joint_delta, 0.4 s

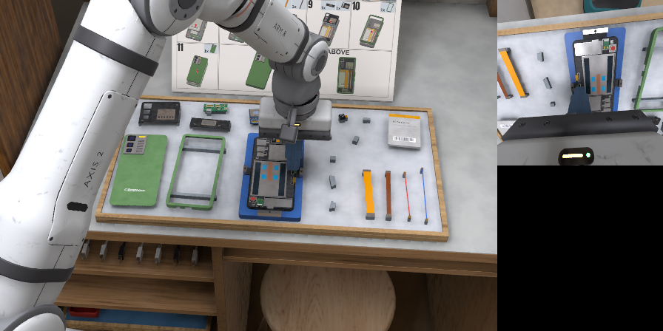R joints 26 40 100 0 40 -33, 556 -245 46, 0 0 -100, -11 99 0, 0. Torso joints 535. Base. Camera -281 -346 912, 68 14 -72, 19 -98 -1

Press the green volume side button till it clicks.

R500508499500493500501 B500500500
